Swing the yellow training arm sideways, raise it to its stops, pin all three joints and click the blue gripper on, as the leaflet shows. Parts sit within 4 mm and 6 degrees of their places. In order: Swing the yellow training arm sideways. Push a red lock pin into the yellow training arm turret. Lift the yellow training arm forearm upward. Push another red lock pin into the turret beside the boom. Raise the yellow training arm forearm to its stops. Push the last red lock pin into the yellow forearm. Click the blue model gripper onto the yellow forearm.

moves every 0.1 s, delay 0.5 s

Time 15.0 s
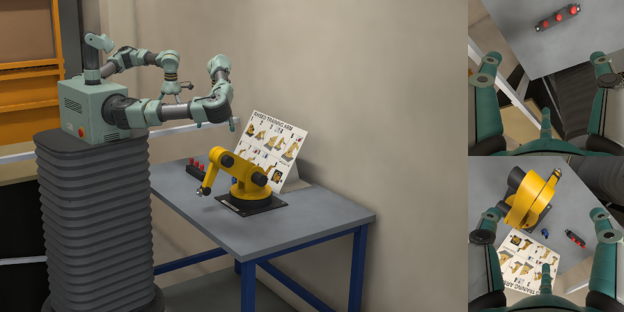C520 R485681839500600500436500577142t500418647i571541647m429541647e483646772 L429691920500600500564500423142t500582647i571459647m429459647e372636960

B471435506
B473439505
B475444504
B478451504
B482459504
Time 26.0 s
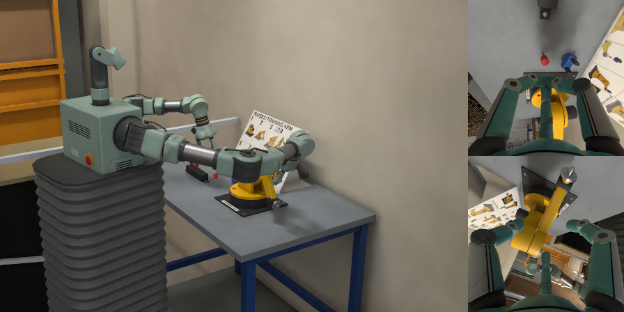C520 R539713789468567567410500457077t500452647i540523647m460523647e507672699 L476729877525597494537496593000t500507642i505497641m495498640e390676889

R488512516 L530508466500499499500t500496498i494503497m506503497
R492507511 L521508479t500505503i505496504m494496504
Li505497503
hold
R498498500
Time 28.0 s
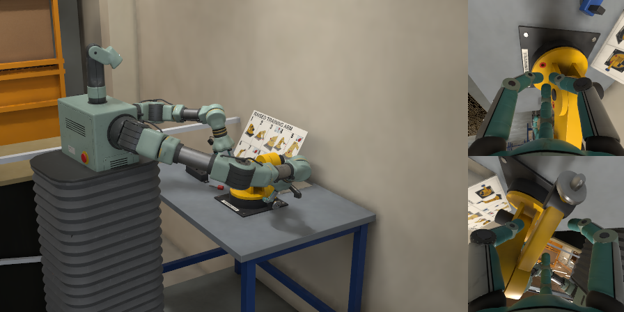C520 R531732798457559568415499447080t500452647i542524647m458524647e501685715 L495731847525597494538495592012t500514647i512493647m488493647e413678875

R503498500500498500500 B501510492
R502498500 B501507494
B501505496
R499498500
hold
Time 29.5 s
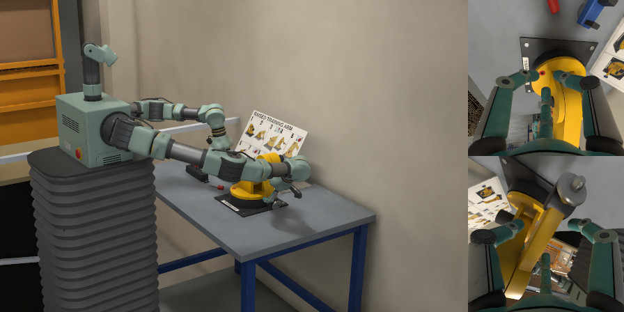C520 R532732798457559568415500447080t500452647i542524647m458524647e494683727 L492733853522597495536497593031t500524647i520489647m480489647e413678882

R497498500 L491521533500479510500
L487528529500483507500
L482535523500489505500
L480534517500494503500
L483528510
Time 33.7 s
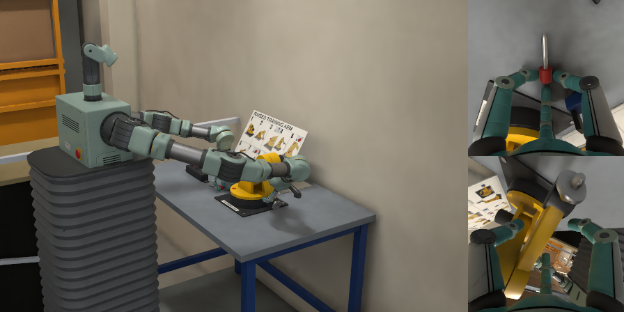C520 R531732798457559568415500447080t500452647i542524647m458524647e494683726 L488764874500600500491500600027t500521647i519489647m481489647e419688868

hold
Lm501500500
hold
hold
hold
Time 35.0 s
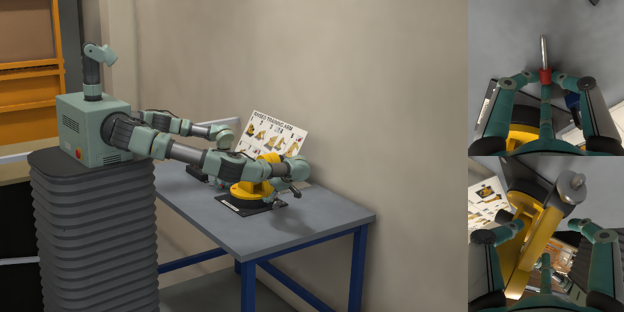C520 R531732798457559568415500447080t500452647i542524647m458524647e494683726 L488762874500600500491500600018t500518646i515490647m488493645e419688869

L498485500499501500500i497505498
L497492499
hold
L498498499500500500500
L498498500
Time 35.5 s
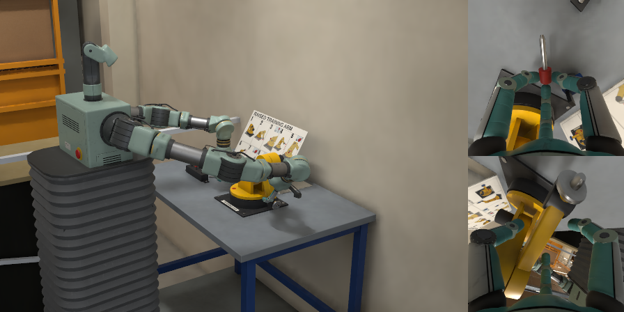C520 R531732798457559568415500447080t500452647i542524647m458524647e494683726 L488751874500600500491500600018t500518646i515490647m488493645e418682874

hold
hold
hold
hold
L497498500
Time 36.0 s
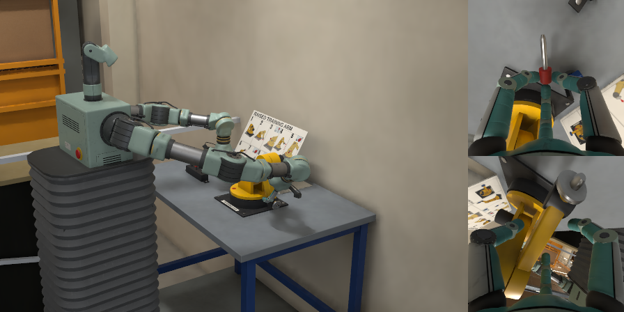C520 R531732798457559568415500447080t500452647i542524647m458524647e494683726 L488749874500600500491500600018t500518646i516490647m488493645e417680875

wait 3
L496499500500503500500
L493498501500507500500
L490498502500513500500
L487497503500518499500
L486497503500522499500
L485497503500524500500
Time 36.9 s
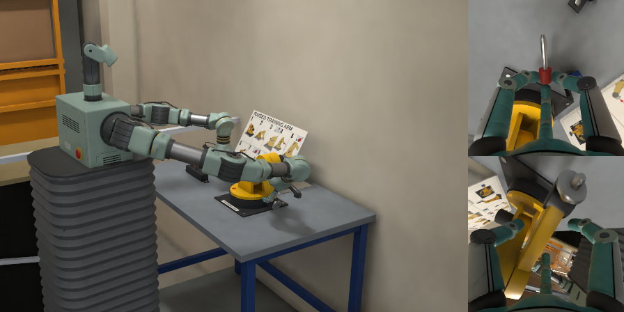C520 R531732798457559568415500447080t500452647i542524647m458524647e494683726 L488749874500600500491500600018t500518646i516490647m488493645e417680875

L484497503500524500500
L484497503500524500500e490501512
L484498504500524500500e489502512
L484498503500525500500
L484498504500525500500
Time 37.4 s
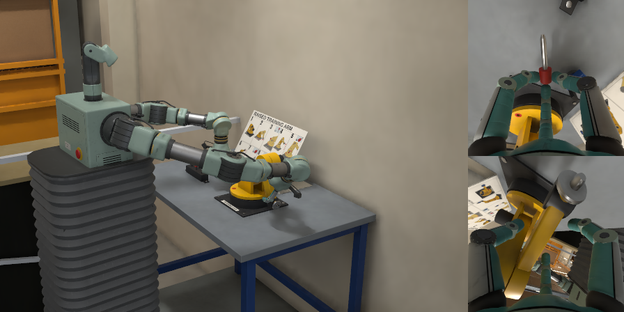C520 R531732798457559568415500447080t500452647i542524647m458524647e494683726 L485748875500600500507500600018t500518646i516490647m488493645e414680880

L485497503500525500500
L485497504499524500500
L485497503500524500500
L484497504500524500500
L484497503500525500500
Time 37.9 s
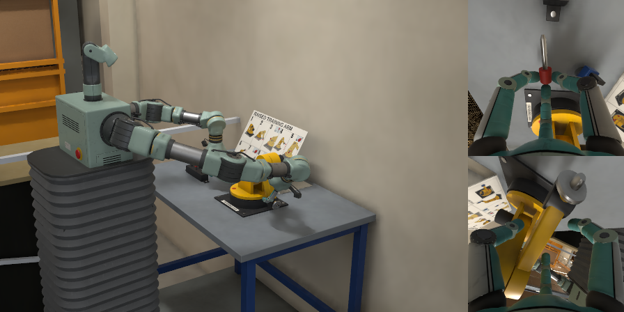C520 R531732798457559568415500447080t500452647i542524647m458524647e494683726 L479748877500600500544500590018t500518646i516490647m488493645e409680887

L484497504500525500500
L485498504500525500500
L485497504500524500500
L485498503500524500500
L484498504500525500500
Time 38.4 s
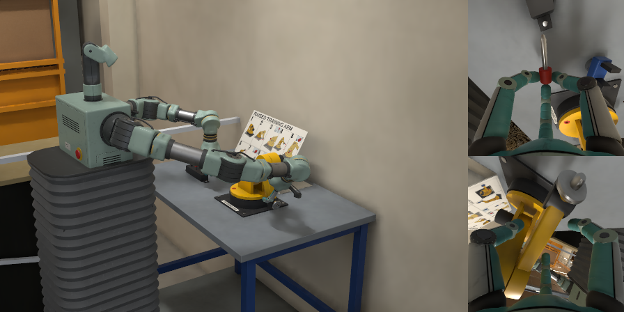C520 R531732798457559568415500447080t500452647i542524647m458524647e494683726 L474748878500600500570500571018t500518646i516490647m488493645e404678892

L484498503499525500500
L484498504500525500500
L485498504500524500500
L485498504500524500500
L485498504500524500500
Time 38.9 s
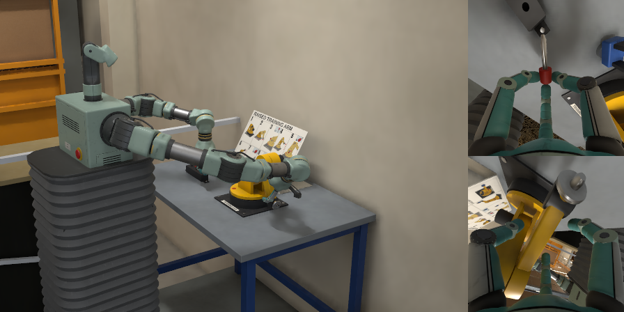C520 R531732798457559568415500447080t500452647i542524647m458524647e494683726 L468747880500600500591500542018t500518646i516490647m488493645e399676897

L485498504500525500500
L485498504500525500500
L485499503500525500500
L484499504500524500500
L485499504500524500500
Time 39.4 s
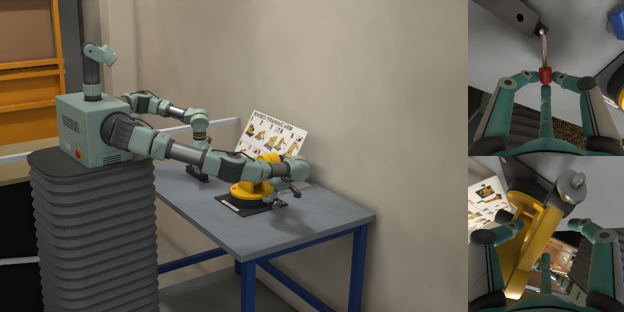C520 R531732798457559568415500447080t500452647i542524647m458524647e494683726 L462747881500600500600500504018t500518646i516490647m488493645e395674901

L484498504500524500500
L485498504500525500500
L485498504500525500500
L485499504500525500500
L485499504500524500500
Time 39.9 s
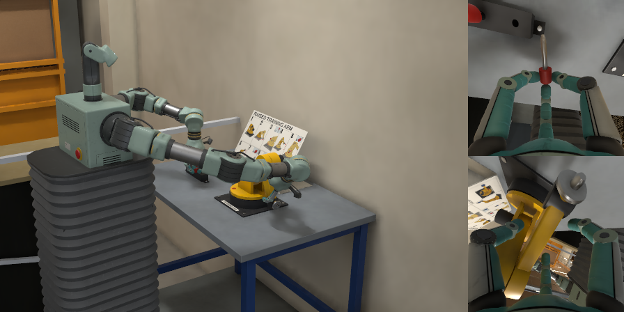C520 R531732798457559568415500447080t500452647i542524647m458524647e494683726 L456747883500600500596500471018t500518646i516490647m488493645e390671904

L484499504500524500500
L485498504500524500500
L485498504500525500500
L485500503500524500500
L487506503499520500500
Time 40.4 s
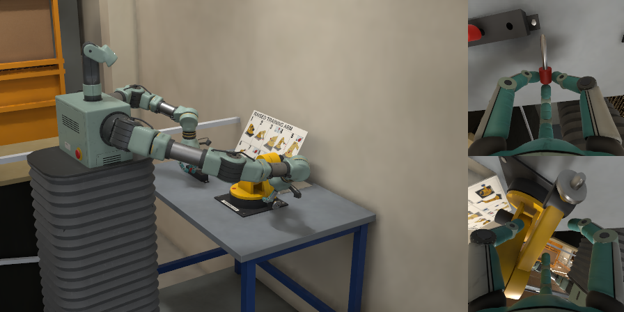C520 R531732798457559568415500447080t500452647i542524647m458524647e494683726 L450746885500600500577500437018t500518646i516490647m488493645e386669907

L490513502499515500500
L494519502
L496521501500504500500
L498520500
L499519500
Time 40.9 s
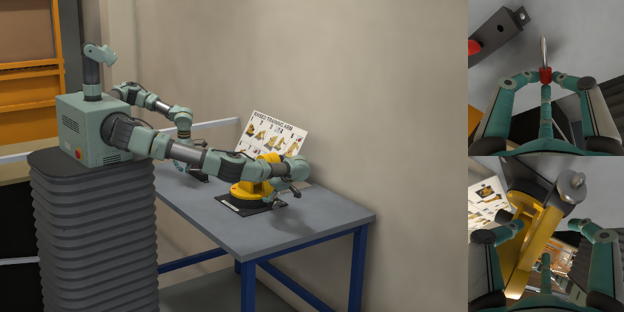C520 R531732798457559568415500447080t500452647i542524647m458524647e494683726 L444747886500600500550500414018t500518646i516490647m488493645e381666910

L499519499
L499519500
L499518500
L498516500
L498510500
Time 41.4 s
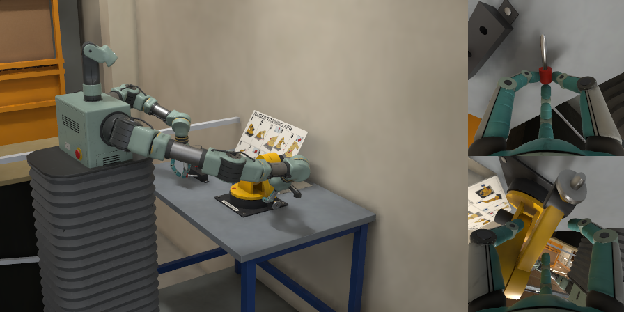C520 R531732798457559568415500447080t500452647i542524647m458524647e494683726 L442754887500600500538500407018t500518646i516490647m488493645e380670910

L498505500
hold
hold
hold
hold
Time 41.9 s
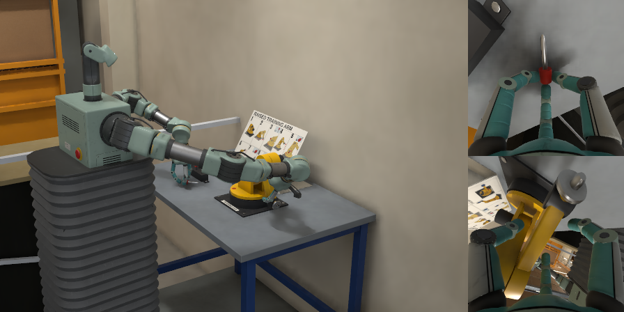C520 R531732798457559568415500447080t500452647i542524647m458524647e494683726 L442762887500600500538500407018t500518646i516490647m488493645e381675909

hold
L500499500
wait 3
Lt500498500i498504499
Lt500499500i499501500
Lt500501500i501500500m499500500
Lt500502499i502499500m498499500
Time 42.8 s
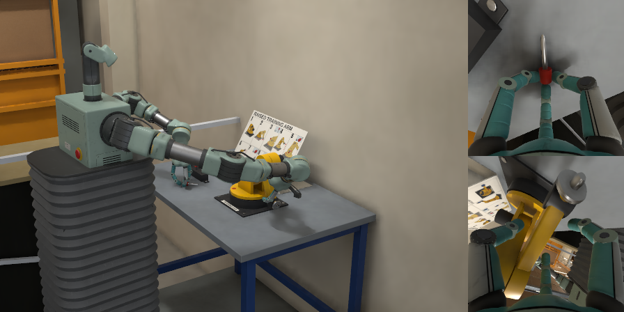C520 R531732798457559568415500447080t500452647i542524647m458524647e494683726 L442764887500600500538500408018t500518646i516490647m488493645e381676909

Lt500503499i503498499m496498500
Lt500504499i504498499m496497500
Lt500505500i505497500m493496501
Lm493496501
Li503499500
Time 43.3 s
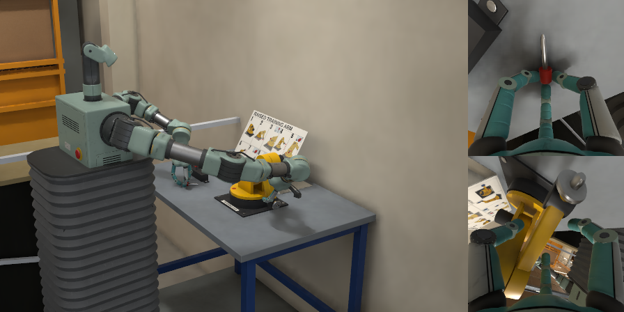C520 R531732798457559568415500447080t500452647i542524647m458524647e494683726 L442764887500600500538500408018t500519647i516490647m488493645e381676909

Li501500500m497498501
hold
Lt500501500
L499498500
L499494500
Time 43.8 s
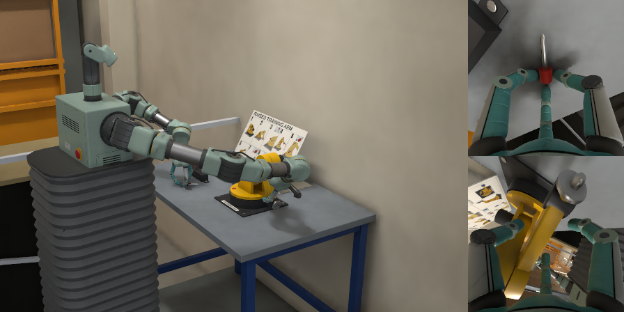C520 R531732798457559568415500447080t500452647i542524647m458524647e494683726 L442764887500600500538500408030t500524646i521487646m482490645e381676909

L499488500
L498480500e498493502
L498475500
L498476500
L499480500
L499488500
L499493500
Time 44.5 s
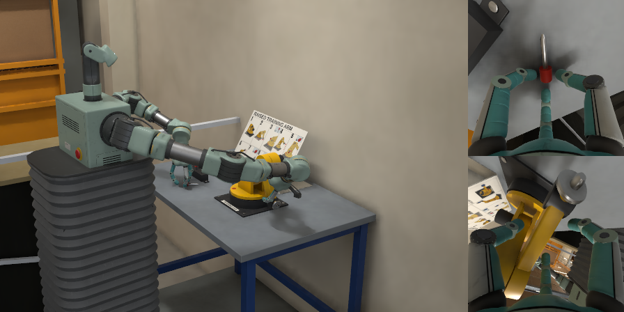C520 R531732798457559568415500447080t500452647i542524647m458524647e494683726 L442762887500600500538500408036t500526646i522487646m478487647e381675909

hold
hold
hold
hold
hold
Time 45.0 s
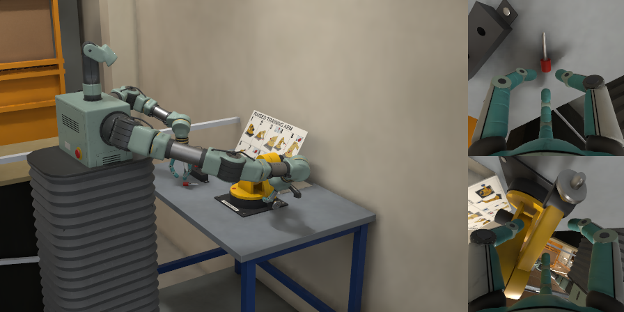C520 R531732798457559568415500447080t500452647i542524647m458524647e494683726 L442754887500600500538500408036t500526646i522487646m478487647e380671910

L499498500501503498500
L499497500502506496500
L499495500503511493500
L500494500504515491500
L500493500505518489500
L500492500506520487500
L500492500506520487500
L500492500506520487500
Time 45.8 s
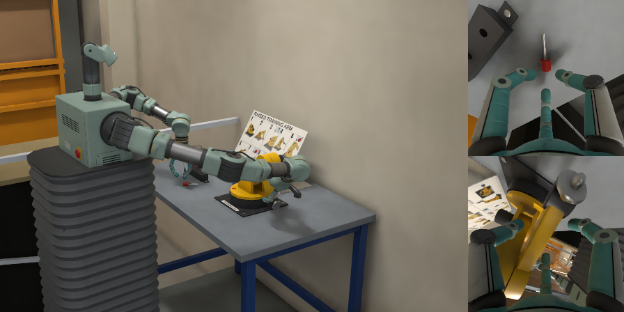C520 R531732798457559568415500447080t500452647i542524647m458524647e494683726 L442753887502600501536500407036t500526646i522487646m478487647e379670910

L500492500506520487500
L499493500506521487500
L499493500506521487500
L499494501506521487500
L500493501506520487500
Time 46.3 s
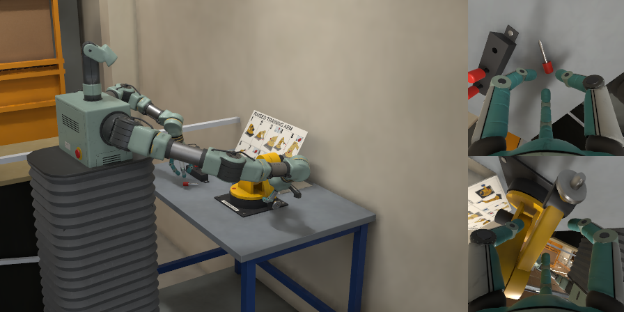C520 R531732798457559568415500447080t500452647i542524647m458524647e494683726 L443751887518598505512503401036t500526646i522487646m478487647e373669913

L500493501506520488500
L500493501506520488500
L500496500505520488500
L498507495504518489500
L495519490503514491500
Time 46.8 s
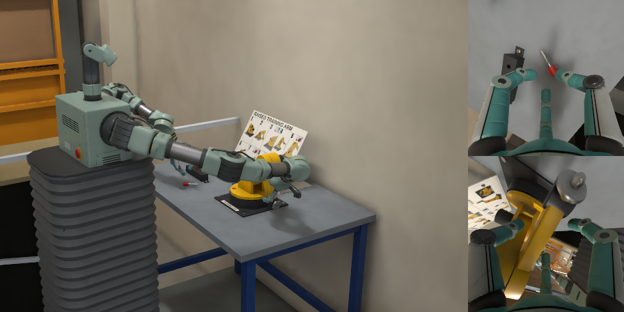C520 R531732798457559568415500447080t500452647i542524647m458524647e494683726 L444748887537593506483513402036t500526646i522487646m478487647e364669916

L494525486502509494500
L494524487
L496515491
hold
hold
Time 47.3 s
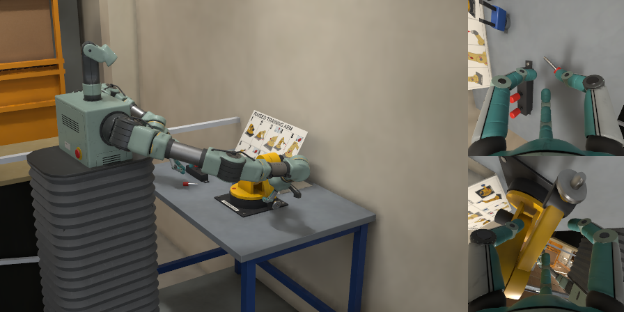C520 R531732798457559568415500447080t500452647i542524647m458524647e494683727 L445746887553585500460525412036t500526646i522487646m478487647e355671917

hold
hold
hold
hold
L502502505
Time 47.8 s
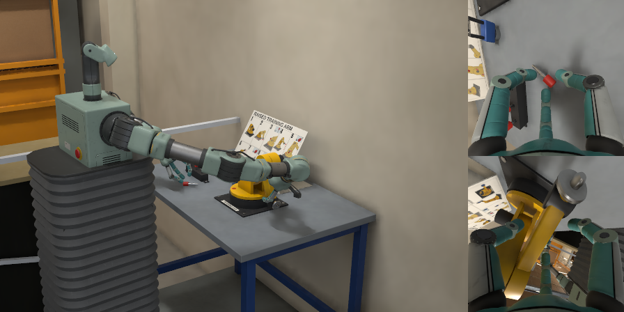C520 R531732798457559568415500447080t500452647i542524647m458524647e494683727 L444755883558582497454529416036t500526646i522487646m478487647e353678916

L506506510500499501500
L507512511
L505514508
L502516504
L500514502
L499510500
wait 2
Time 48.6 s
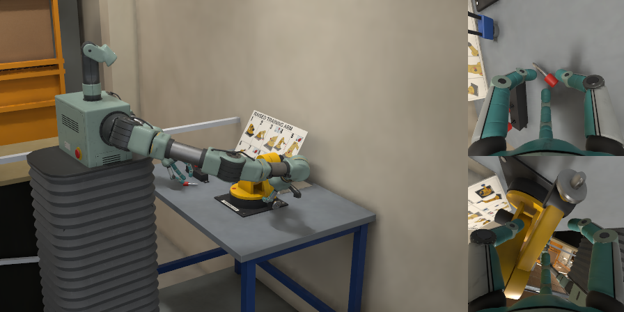C520 R531732798457559568415500447080t500452647i542524647m458524647e494683727 L445756885557582497455529416036t500526646i522487646m478487647e354679916

Lt500501501
Lm499500500
hold
Lt500497501i496502500m504503500
hold
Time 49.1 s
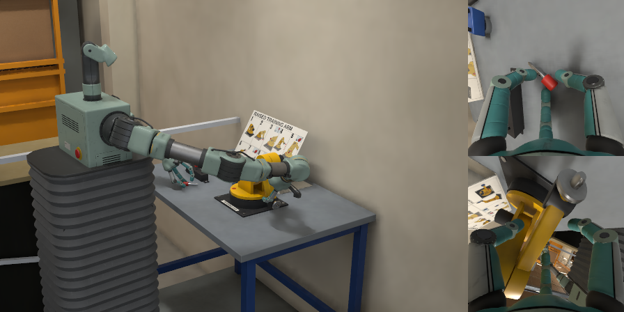C520 R531732798457559568415500447080t500452647i542524647m458524647e494683727 L446762886557582497455528416035t500525646i522487646m478487647e355682915

Lt500496500i496502500
Lt500496500i496502500m504503500
Lt500496500i496502500m504502500
Lt500499500i499501499m502501499
Lt500498499i497502498m504502498
Lm503503498
Lt500497499i497502499m504504498
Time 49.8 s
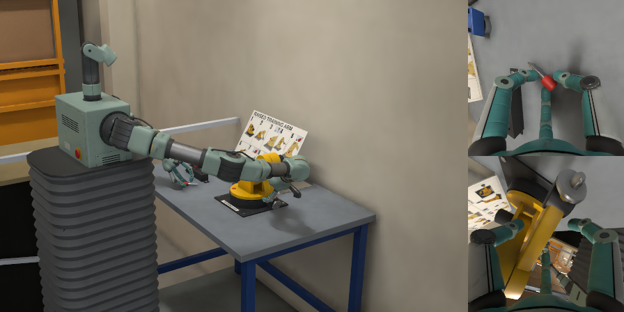C520 R531732798457559568415500447080t500452647i542524647m458524647e494683727 L446762886557582497455528415028t500522646i519489646m481489647e355682915

hold
hold
Lm503503499
hold
hold
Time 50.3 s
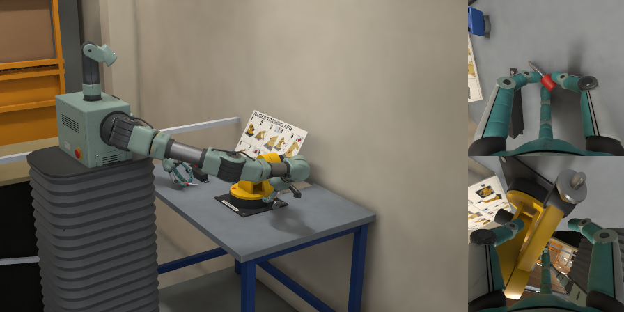C520 R531732798457559568415500447080t500452647i542524647m458524647e494683727 L446763886557582497455528415021t500519646i515491645m484490646e355682915

L499492500
L499486500
L499478500
L499475500
L499473500
L499473499m502504498e502482503
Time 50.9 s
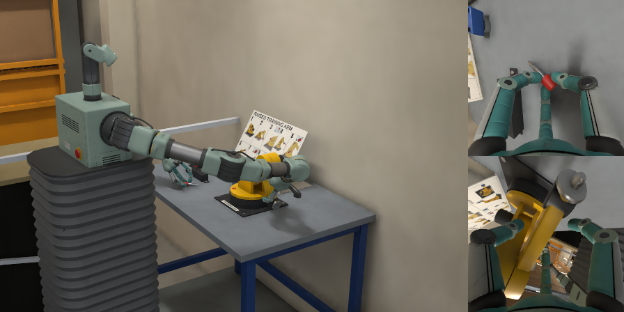C520 R531732798457559568415500447080t500452647i542524647m458524647e494683727 L446762886557582497455528415019t500518646i514492645m484490646e355682915

L499476499e501483503
L499479499e502485502
L499485500
hold
hold
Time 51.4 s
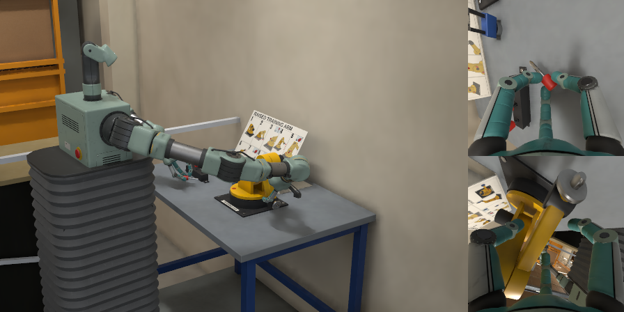C520 R531732798457559568415500447080t500452647i542524647m458524647e494683727 L446754886557582497455528415019t500519646i513492645m484490646e354677916

hold
hold
hold
L499499499
hold
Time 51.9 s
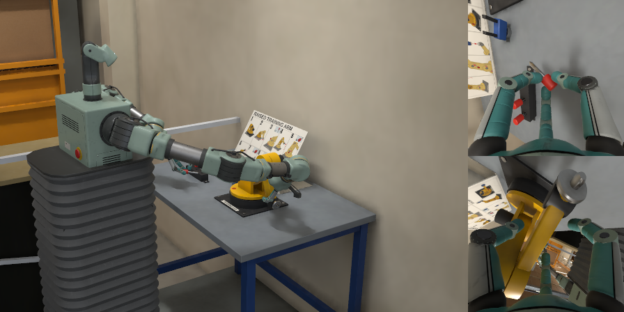C520 R531732798457559568415500447080t500452647i542524647m458524647e494683727 L446747886557582497455528415019t500519646i513492645m484491646e354672917

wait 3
L499496500498498500500
L499494501495495501500
L499489501491490502500
L498486502488486503500
L498483502485483503500
L497482502484482504500
L498481502483482504500
L498481502484482504500
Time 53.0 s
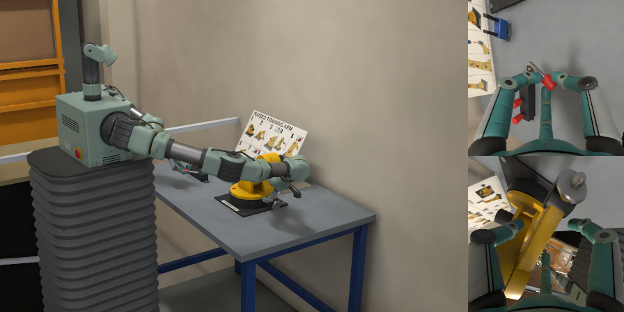C520 R531732798457559568415500447080t500452647i542524647m458524647e494683727 L446747886556583496457526413019t500519646i513492645m484491646e354672917

L498481502484482504500
L497481502484482504500
L497482502483481504500
L497481502483481503500
L497482502483481504500
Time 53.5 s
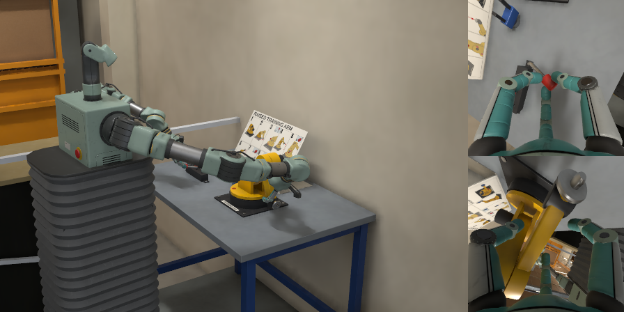C520 R531732798457559568415500447080t500452647i542524647m458524647e494683727 L445741887554584492477506403019t500519646i513492645m484491646e352670918

L498482502483482504500
L498482501483482504500
L498482501483482504500
L497481502484482503500
L497481502484482503500
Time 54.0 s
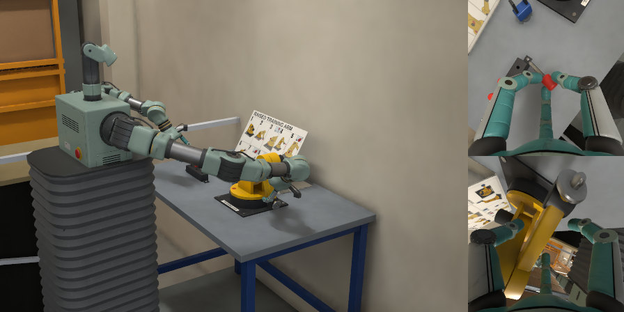C520 R531732798457559568415500447080t500452647i542524647m458524647e494683727 L445733888552584486506480402019t500519646i513492645m484491646e349668918

L497482502484481504500
L497482502483481504500
L498482502483481504500
L498482502483482503500e496498500
L498484502483482503500e497497500
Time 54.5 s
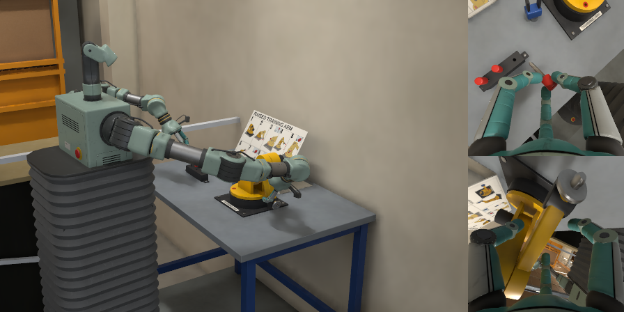C520 R531732798457559568415500447080t500452647i542524647m458524647e494683727 L444726889552583479533458415019t500519646i513492645m484491646e346667919

L499486503484482503500
L500489503484481503500
L501491504484481502500
L502494505484480502500
L502497506485480502500
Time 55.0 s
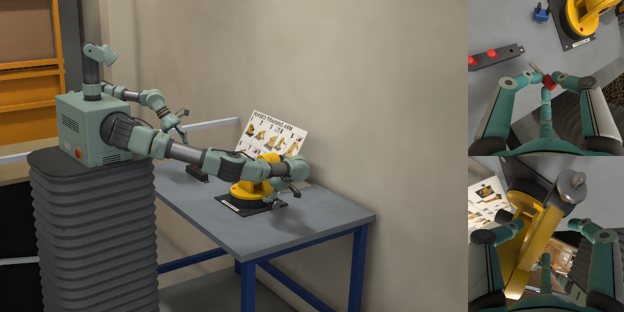C520 R531732798457559568415500447080t500452647i542524647m458524647e494683727 L443719889554580473555443440019t500519646i513492645m484491646e343667919

L504499506485480501500
L505502506485480501500
L506505506486479500500
L507508507486479501500
L508510507487479500500
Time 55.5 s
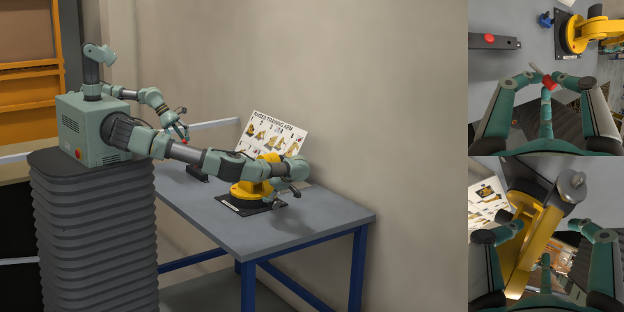C520 R531732798457559568415500447080t500452647i542524647m458524647e494683726 L444715891558576471569435468019t500519646i513492645m484491646e340667919

L509512508487479500500
L510513508487479499500
L510514509487478500500
L510514509487478500500
L510514509487478500500
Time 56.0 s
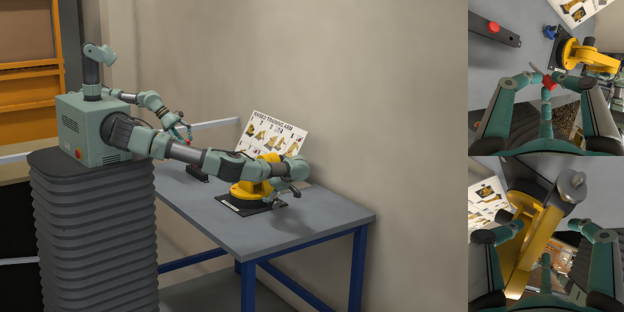C520 R531732798457559568415500447080t500452647i542524647m458524647e494683726 L447716894565571473574433504019t500519646i513492645m484491646e338670918

L510514508487478499500
L510514508487478499500
L510514508487478499500
L510514509487479500500
L510514509487479500500e511517495
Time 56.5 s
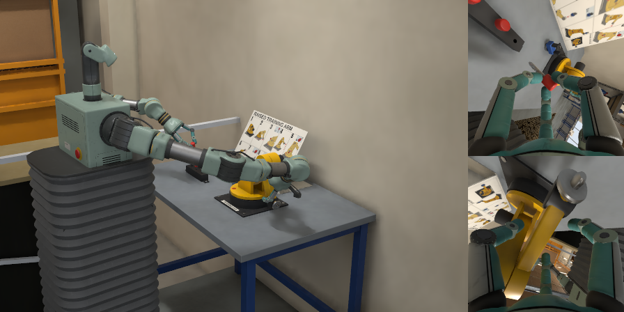C520 R531732798457559568415500447080t500452647i542524647m458524647e494683726 L452723898573566482566439542019t500519646i513492645m484491646e339676917

L510514509487479500500
L509518507488480500500
L508522506490483500500
L505525504493488500500
L502523503t500497499m503503499
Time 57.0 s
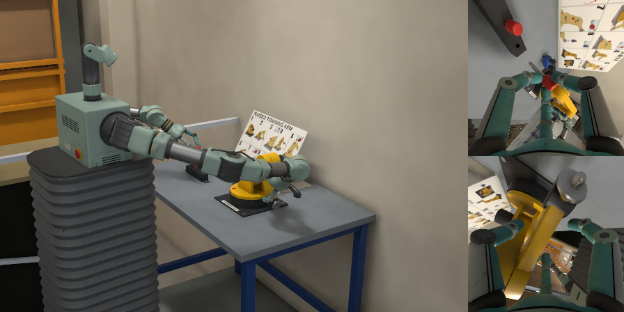C520 R531732798457559568415500447080t500452647i542524647m458524647e494683726 L457729903577564493548449571019t500519646i513492645m484491646e341684916

L500516500
L499507500
hold
hold
hold
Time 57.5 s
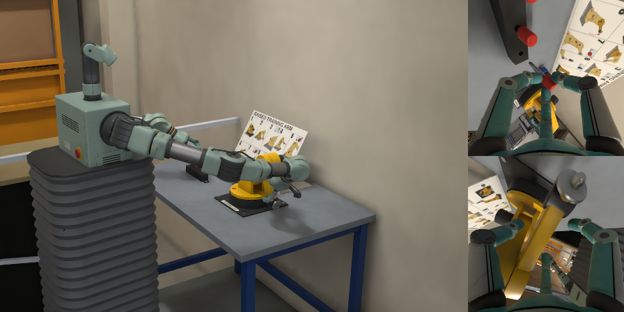C520 R531732798457559568415500447080t500452647i542524647m458524647e494683727 L460737906577564502530461587019t500519646i513492645m484491646e345692913

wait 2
L494502501500500499500
L491504502
L493506501
L499505499500500499500
L504505497
L506505496
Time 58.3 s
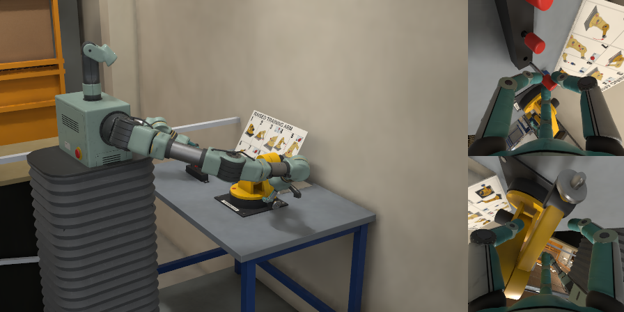C520 R531732798457559568415500447080t500452647i542524647m458524647e494683727 L461741906577564503528462588019t500519646i513492645m484491646e345695912

L504504497
L502503498
L498503500
L497503501
hold
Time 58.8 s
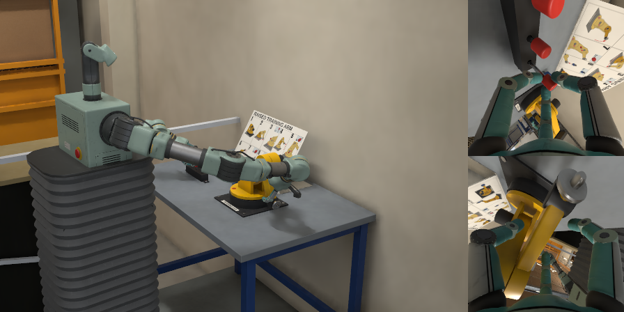C520 R531732798457559568415500447080t500452647i542524647m458524647e494683727 L459744906578563503527462588019t500518646i513492645m484491646e344696911

hold
hold
L498499499
hold
hold
